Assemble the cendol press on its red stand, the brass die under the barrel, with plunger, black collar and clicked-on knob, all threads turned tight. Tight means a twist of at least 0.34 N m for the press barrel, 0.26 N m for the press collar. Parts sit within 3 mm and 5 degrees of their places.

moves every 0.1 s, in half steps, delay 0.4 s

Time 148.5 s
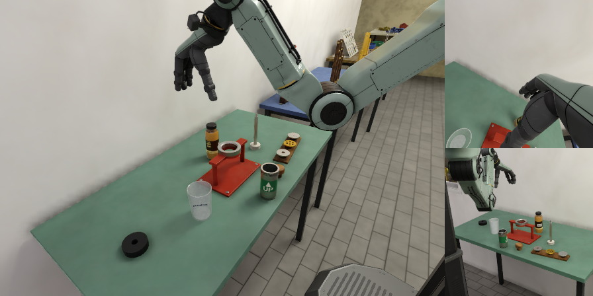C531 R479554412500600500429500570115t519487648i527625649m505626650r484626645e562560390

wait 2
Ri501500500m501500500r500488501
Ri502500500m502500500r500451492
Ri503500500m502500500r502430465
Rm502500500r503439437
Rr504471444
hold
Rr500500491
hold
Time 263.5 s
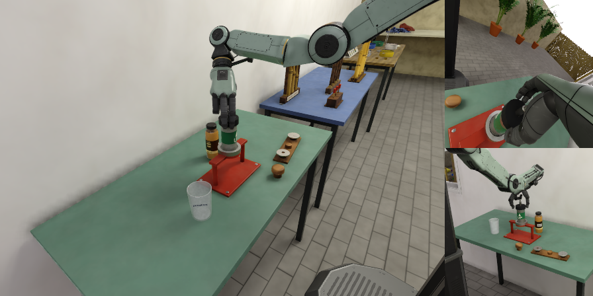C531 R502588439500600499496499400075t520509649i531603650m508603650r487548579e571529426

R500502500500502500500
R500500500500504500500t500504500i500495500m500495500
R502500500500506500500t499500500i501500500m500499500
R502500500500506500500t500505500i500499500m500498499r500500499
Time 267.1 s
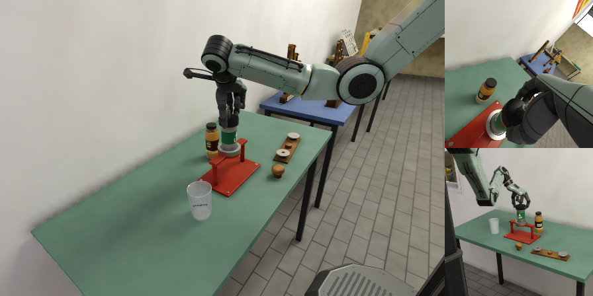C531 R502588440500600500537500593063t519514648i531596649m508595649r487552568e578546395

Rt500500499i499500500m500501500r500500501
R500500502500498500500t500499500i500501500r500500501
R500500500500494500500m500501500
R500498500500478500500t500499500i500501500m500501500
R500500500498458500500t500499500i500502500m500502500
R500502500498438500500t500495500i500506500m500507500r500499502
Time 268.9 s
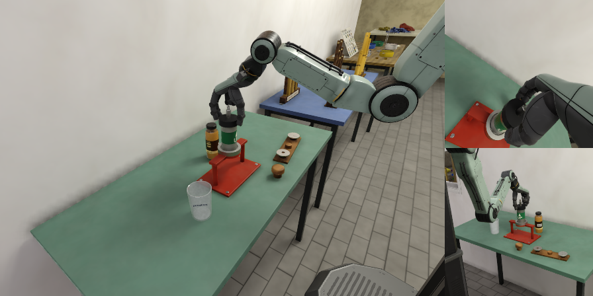C531 R502588440501600500420500559075t520509648i531603650m508603650r487548580e604560398

R500500500498428500500
R500500498498426498500
R500500498498422498500
R500500500498420498500
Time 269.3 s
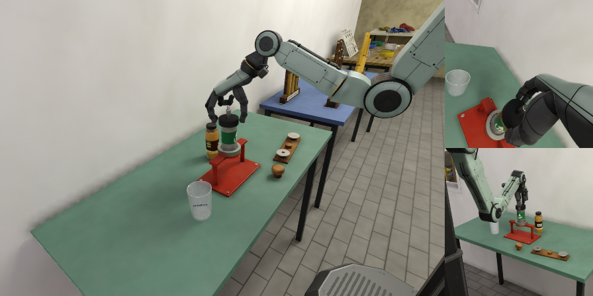C531 R501588440500600501401500511075t520509648i531603650m508603650r487548580e604559403

R502500500498418498500
R502498500498416498500
R502498500498416498500
R500498498498418498500
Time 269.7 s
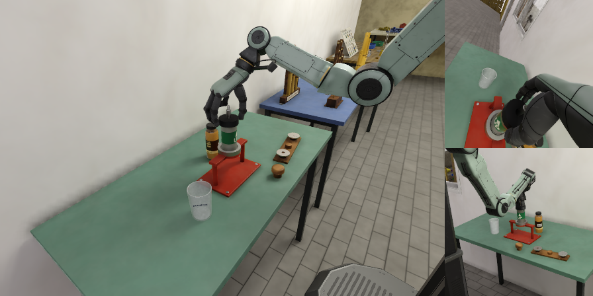C531 R501588440500600501411500455075t520509648i531603650m508603650r487548580e596553412

R500498498500430498500
R502498500500444500500
R502498500500464500500
hold
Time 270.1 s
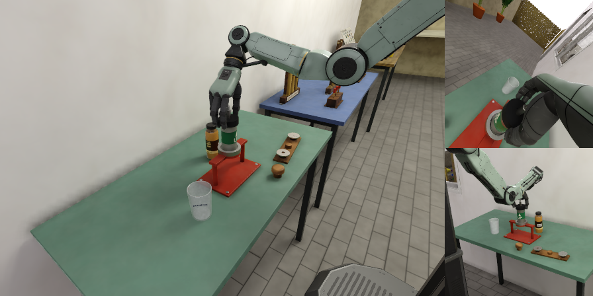C531 R502588440500600500455500411075t520509648i531603650m508603650r487548580e582541422

hold
hold
Rt500502500i500498500m500499500
R500502500500502500500t500505500i500495500m500496500
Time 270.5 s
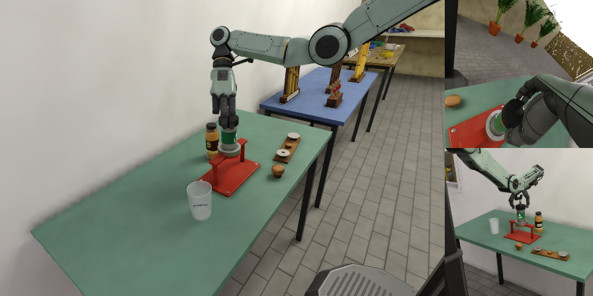C531 R502588439500600500496500400075t520509648i531603650m508603650r487548580e571530426

R500500500500504500500t500506500i500494500m500495500
R500500500500506500500t500501500i500494500m500495500
R500500500500506500500t500501500i500499500m499500500
R502500498500510500500t500506500i500499500m500499500r500500499
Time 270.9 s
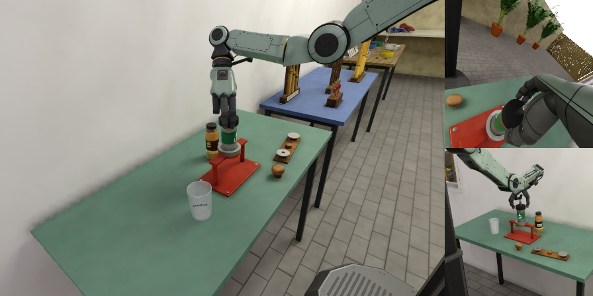C531 R502588440500600500497500400074t520509648i531603650m508603650r487548580e571529426

R502500498500528500500t501514499i499496500m500496499r500500497
R500500500500548500500t501521499i499492500m500492499r500500496
R500500498500566500500m500493499
R500500498500578500500t502519498i499491499m500492499r500500496
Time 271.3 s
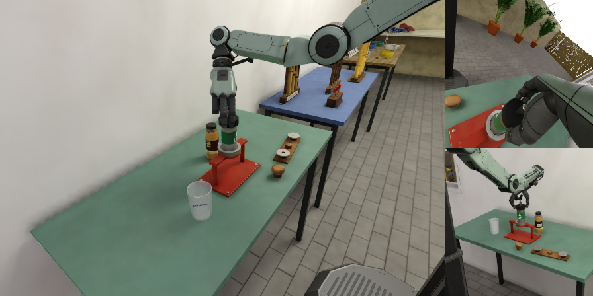C531 R502588440500600500493500400067t519511648i531596650m508598650r487548580e572530426

R499500496500584500500t502517498m500493499
R499500496500586500500t502514498i500492499m500494499r500500497
R500500498500586502500t502513499i500494500m500495500r500501497
R500500498500580502500t503512500i500495500m500496500r500501497
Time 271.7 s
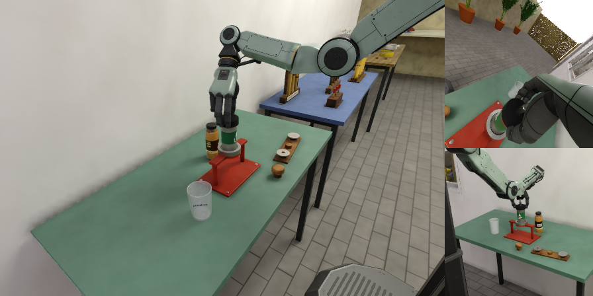C531 R502588440501600500461500408062t518515649i531596650m508596649r487548576e580539423

R500500498500578502500t503510500i499496500m500497500r500501497
R500500498500576500500t503509499i499497499m500497499r500501497
R498502498502572500500t503508499m500498499
R498502498502570500500m500497499r500502499
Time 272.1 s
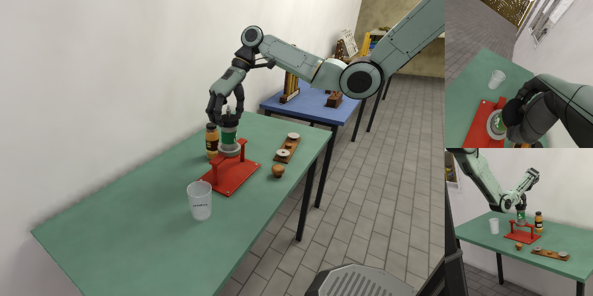C531 R501588440501600500413500450062t518514648i531595650m508596650r487549572e595552414

R500500498502570500500t502511500i500495500r500502499
R500500500502570500500t502513499m500496499
R498500500502570500500i500494500
R498500500502570500500t502512499
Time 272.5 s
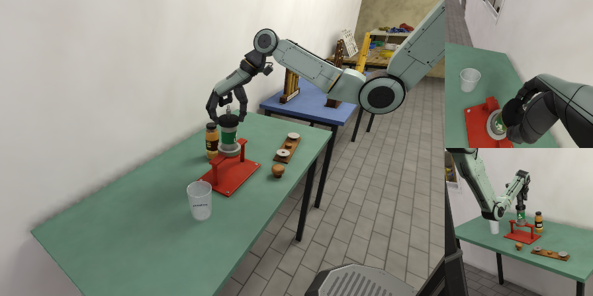C531 R501588440500600499400501505063t518514648i531596650m508596650r487550569e603558405

R498500500502570500500m500496500
R498500500502572500500t502511500
R498500500502574500500
R498500500500578500500i499495500
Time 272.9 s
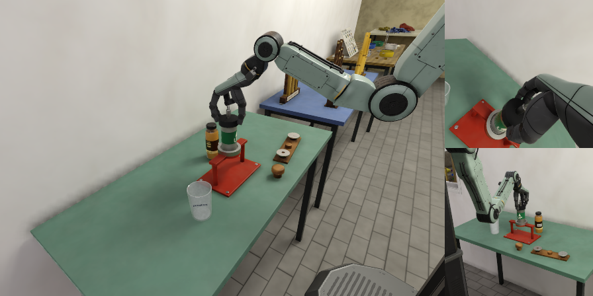C531 R502588440500600499416501555062t519515649i531596650m508596649r487552568e605560398

R500500500500580498500t502510499
R500500500502582498500
R500500500502580498500
R500500500502566498500t501510499m500497499
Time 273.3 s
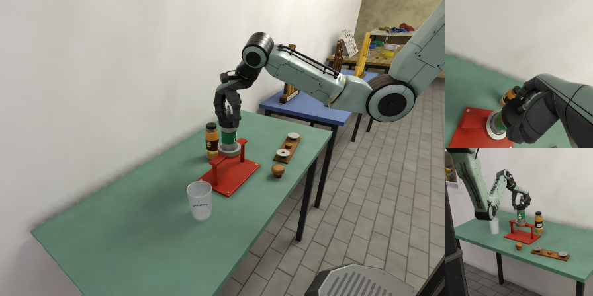C531 R502588440500600500457500590062t519514649i531595650m508596650r487552568e598558395

R500500502500548498500
R500500502500526498500
hold
Rm500497500
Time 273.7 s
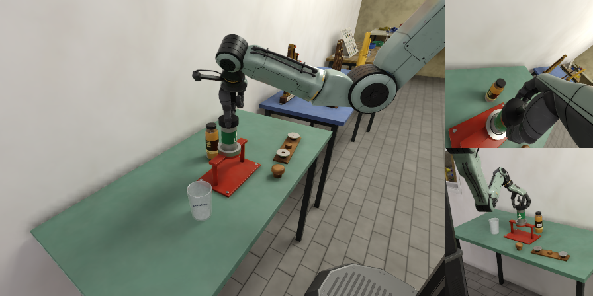C531 R502589440499600500516500599063t519514649i531596650m508596650r487552568e584550395

hold
Rt501507500i499497500m500498500
R500500502500498500500t500502500i500499500m500499500
R500500502500496500500t500499500i500501500m500501500
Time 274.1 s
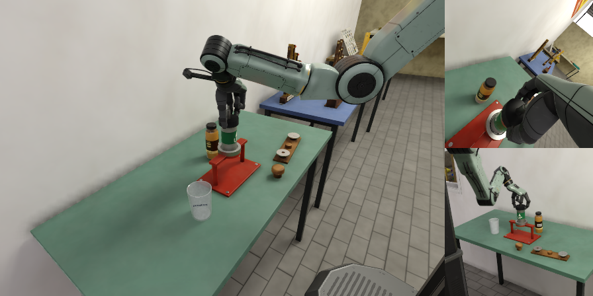C531 R502589440500600500538500593063t519514648i531595650m508596649r487552568e578546395

R500500500500496500500
R500500500500490500500t500499500i500501500m500502500
R500500500500470500500i500502500
R500500500500448500500t500497500i500504500m500504500
R502500500500430502500t500495500i500506500m500505500r500498504
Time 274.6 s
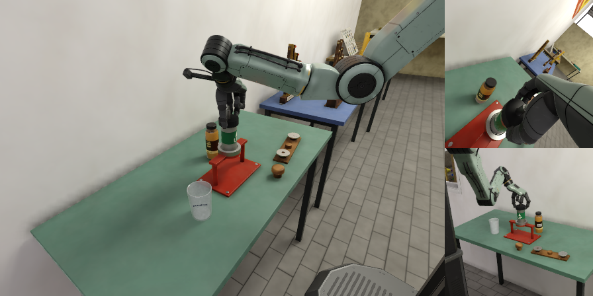C531 R502589440500600500536500593064t519513649i531596650m508596650r487552568e578546395

R502500500498420502500t500497500r500497507
R500500500498418500500t500499500r500497508
R498500500500422500500r500499507
R498500500500424502500r500499505
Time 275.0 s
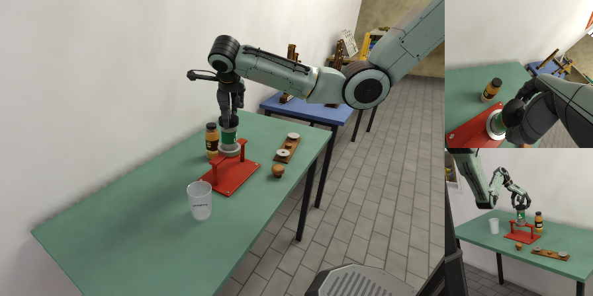C531 R502589440501600500515500599068t519511649i531598650m508599650r487552568e584550395

R500500498498428502500t500501500
R500500498498430502500r500500502
R500500500498432502500
R500502500498432502500
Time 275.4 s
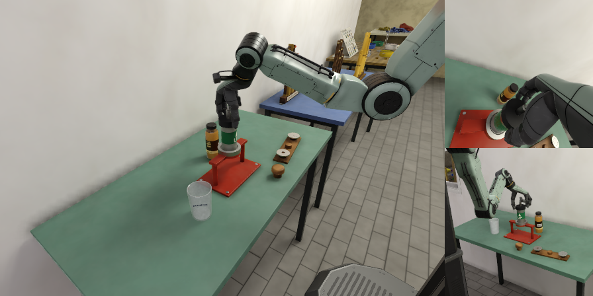C531 R502588440501600500456501590075t519508649i531603650m508603650r487549576e598557395

R498500500498432500500
R498500498498430500500
R500500498498430500500
R500500500498430500500
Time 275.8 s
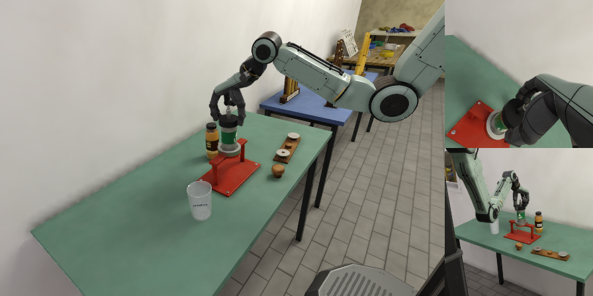C531 R502589440501600500416500554075t519509649i531603650m508603650r487548579e605560398

R500498500498428500500
R500500500498424500500
R500500500498420500500
R500500498498418498500
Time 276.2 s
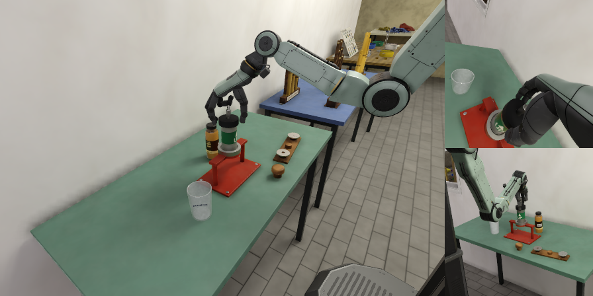C531 R501589440501600500400501504075t519509649i531603650m508603650r487549580e603558404

R500498498498416498500
R502498500498416498500
R502498500500418498500
R502498498500422498500
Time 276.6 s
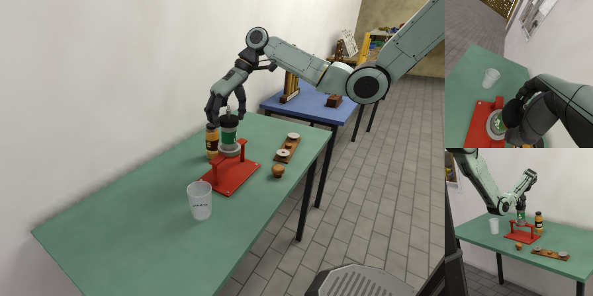C531 R501589440500600501414500448075t519509649i531603650m508603650r487549580e595552414

R500498498500436498500
R500498500500454500500
R502498500500476500500
R502498500
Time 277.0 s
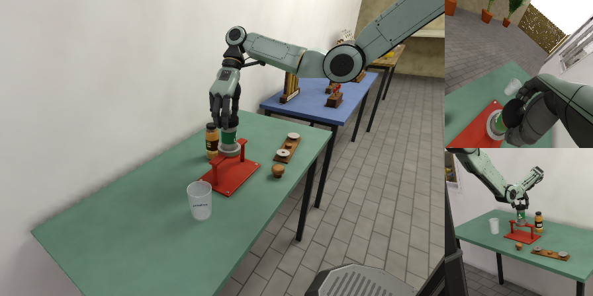C531 R502589440500600500461500408075t519509649i531603650m508603650r487549580e580539423

hold
hold
R500500500500502500500t500503500i500498500m500498500
Rt500505500i500496500m500495500
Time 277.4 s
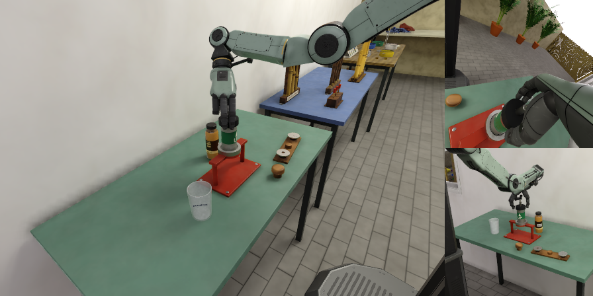C531 R502589439500600500497500400075t519509649i531603650m508603650r487549580e571529426

R500500500500504500500t500505500i500496500
R500500500500506500500t501500500i500496500m500495500
R500500500500506500500t500502500i499500500m500499500
R500500500500510500500t501508500i500498500m500498500r500500498
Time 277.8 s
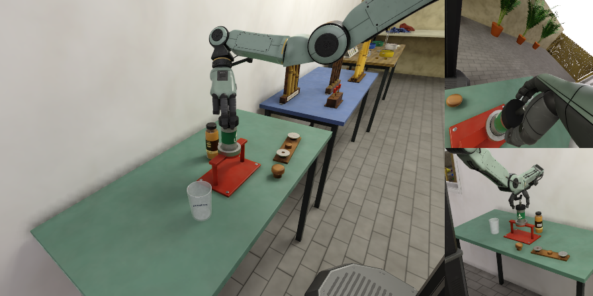C531 R502588439500600500496500400074t519509649i531603650m508603650r487549580e571529426

R500500500500528500500t501515499i499495499m500495499r500500496
R500500500500548500500t502520498i500492499m500493498
R502500498500564500500r500500496
R502500498500576500500t502518498i500491499m500492498r500500497
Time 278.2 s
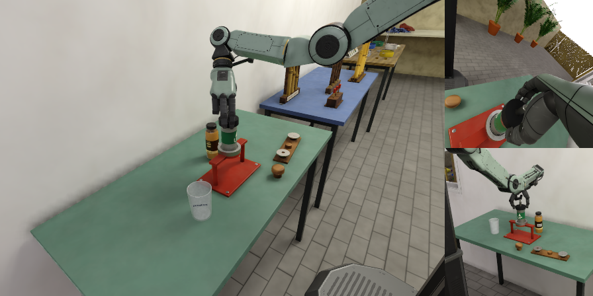C531 R502589439500600500493500400067t519511649i531598650m508597650r487549580e572530426

R501500496500582500500t502516498i499492499m500493499r500500497
R499500496500586502500t502514499i499493500r500501497
R500500498500584502500t503512499i499495500m500495500r500501497
R500500498500580502500t503511500m500496500r500501497
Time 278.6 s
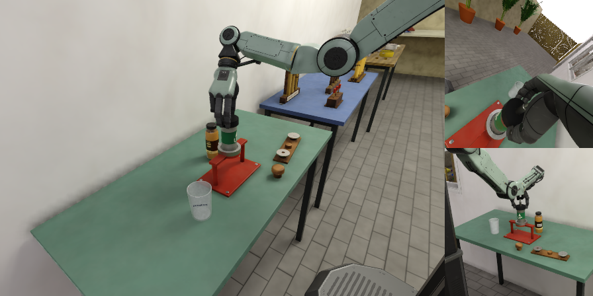C531 R501589440501600500461500408062t518515648i531596650m508595649r487549575e580539423

R500500498500578500500t503510500i500496500r500501497
R500500498500576500500t503509500m500497500r500501497
R500500498500572500500i500497500
R500500498502570500500r500501499
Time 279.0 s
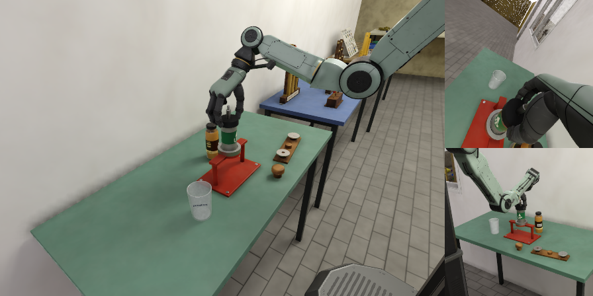C531 R501589440500600500414500449062t518515648i531596650m508595649r487550571e594552414

R500500498502568500500
R500500498502568502500
R500500498502568500500
R498500498502570500500
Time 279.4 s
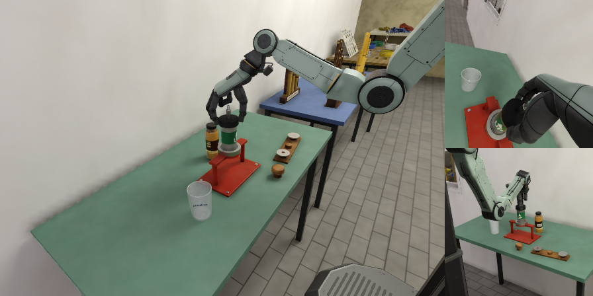C531 R501589440501600499400501503062t518514649i531596650m508595650r487551568e603558405

R498500498502572500500
R498500498500572500500
R498500500500572500500
R498500500502574498500
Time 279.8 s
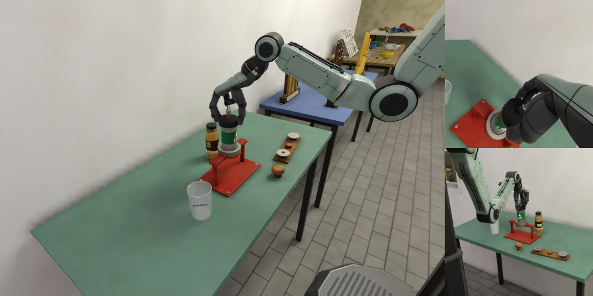C531 R502589440500600499415500552062t519515649i531597650m508596650r487551568e605560399

R498500500502578498500
R498500500502580498500
R498500500500580498500
R498500500500570500500
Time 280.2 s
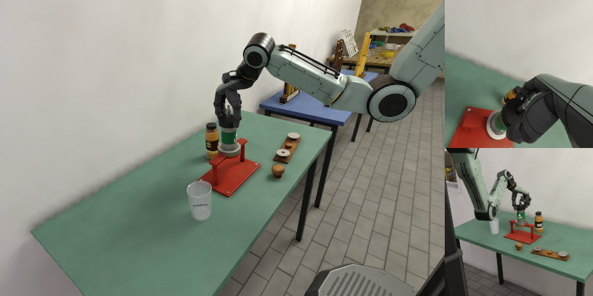C531 R502589440499600499454500589062t519515649i531597650m508596650r487551568e599558395

R498500500502554500500
R500498502502532498500
R500498502500512498500
hold
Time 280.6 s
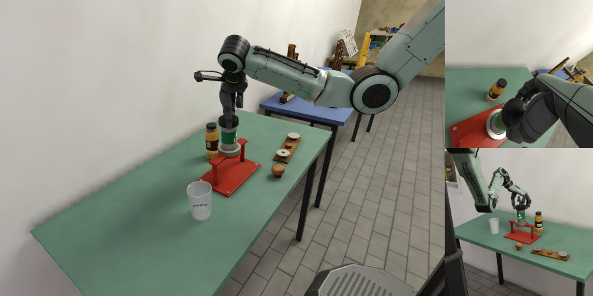C531 R502589440500600499512501599062t519515649i531597650m508596650r487551568e585551395

hold
R498500502t501505500i500498500m500498500
R498500502500498500500t500501500i500499500m500499500
R498500502500496500500t500499500i500501500m500501500
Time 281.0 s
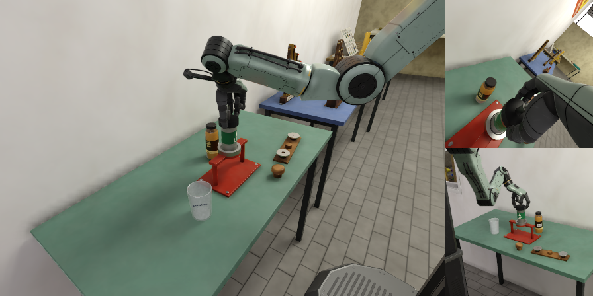C531 R502589440500600500537500593062t519515649i531597650m508596650r487551568e578546395

R500500502500492500500
R500500500500474500500t500499500i500502500m500502500
R500500500500452500500i500502500m500502500
R500500500500432500500t500496500i500505500m500505500
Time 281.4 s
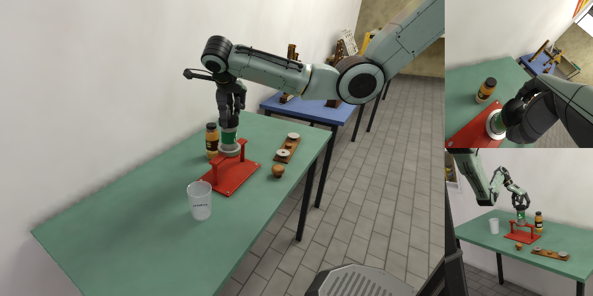C531 R502589440500600500536500593064t519513649i531597650m508596650r487551568e578546395

R500500500500422502500t500495500m500506500r500498505
R502500500500420502500r500497508
R500500500500420500500t500499500r500497508
R498502500498424500500t500501500r500499507
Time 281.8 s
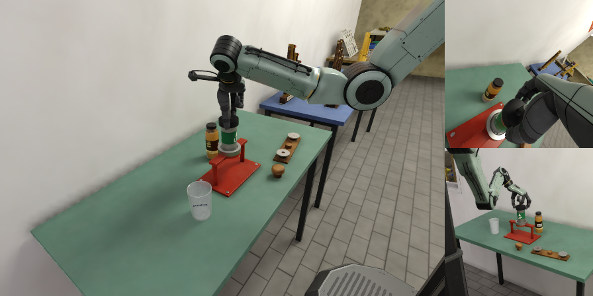C531 R502589440501600500510500599068t519512649i531599650m508598650r487551568e583550395

R498502498498426502500
R500500498498430502500
R502500498498432502500r500500501
R502500498498430502500r500500501
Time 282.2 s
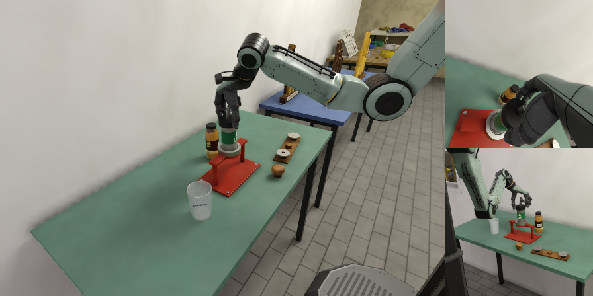C531 R502589440501600500452500588076t519508649i531603650m508603650r487548576e597557395

R500500500498430500500
R498500500498430500500
R498500498498430500500
R500500498498430500500
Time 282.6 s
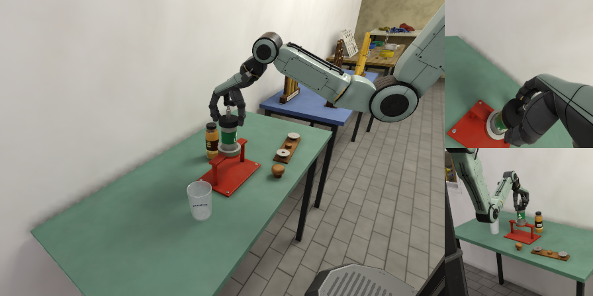C531 R502589440501600500414500551075t519509649i531603650m508603650r487548579e605560398

R500500500498428500500
R500500500498424500500
R500500500498422500500
R500500500498420498500
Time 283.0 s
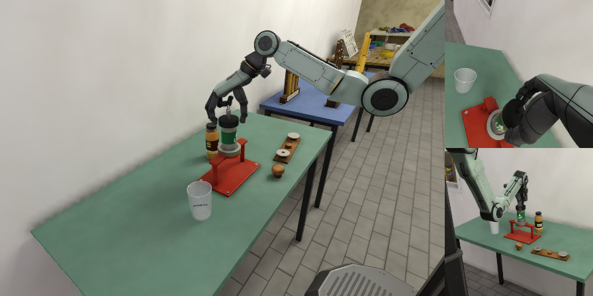C531 R501589440501600500400501500075t519509649i531603650m508603650r487548580e604558404

R500498498498416498500
R502498498498414498500
R502498498498416498500
R500498498500422500500
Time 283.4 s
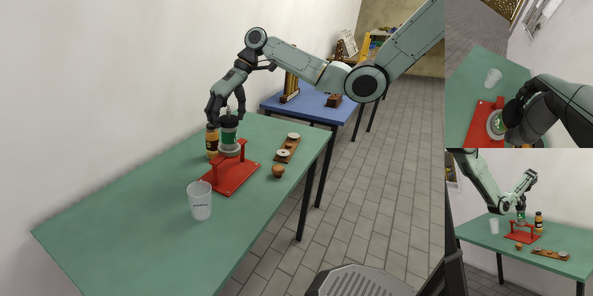C531 R501589440500600501417500445075t519509649i531603650m508603650r487548580e595553413

R500498500500434500500
R502498500500450498500
R502498498500472498500
R502498500
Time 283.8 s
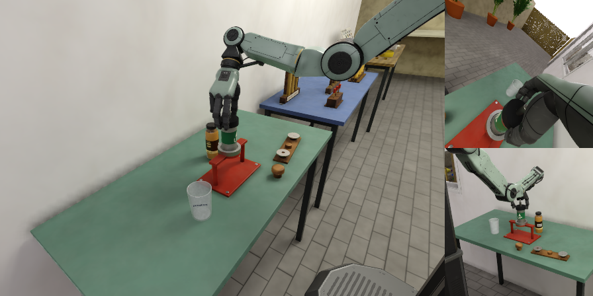C531 R502589440500600500466500406075t519509649i531603650m508603650r487548580e581540423

hold
hold
Ri500499500m500498500
R498500500500502500500t500504500i500496500m500495500
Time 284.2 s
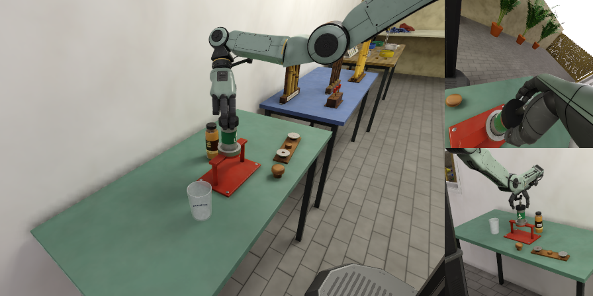C531 R502589439500600500497500400075t519509649i531603650m508603650r487548580e571529426

R498500500500504500500
R500500500500506500500i500496500m500495500
R502500500500506500500t500499500i499500500m500499500
R502500500500510500500t500504500i500498500m500498499r500500499
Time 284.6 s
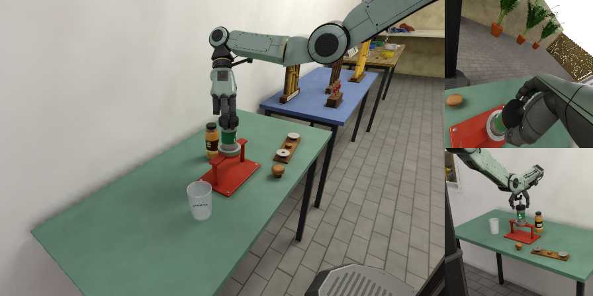C531 R502589439500600500496500400075t519509649i531602650m508603650r487548580e571529426

R500500500500528500500t501511500i499496500m500496499r500500497
R500500500500548500500t502519498i500492499m500492498r500500496
R500500498500564500500t502518498i499493499
R500500498500576500500t502520498i500490499m500490499r500500497
